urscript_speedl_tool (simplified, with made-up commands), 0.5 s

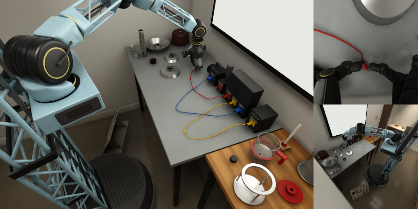R 223 735 1060, 5 100 8, -28 -6 96, 17, tips 0 -22 158, 30 125 157, 0 18 160, -30 123 158. Base. Camera 1562, -4 72 69, 100 6 0

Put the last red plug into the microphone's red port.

speedl(in_tool([-0.026, 0.013, -0.033, -0.03, -0.01, -0.68]), a=5)
rq_move(226)
set_thumb([0.000, -0.001, 0.001])
set_index([0.000, 0.001, 0.000])
set_middle([0.000, 0.000, 0.000])
set_ring([0.000, 0.001, -0.001])
set_base([0.000, 0.000, 0.000])
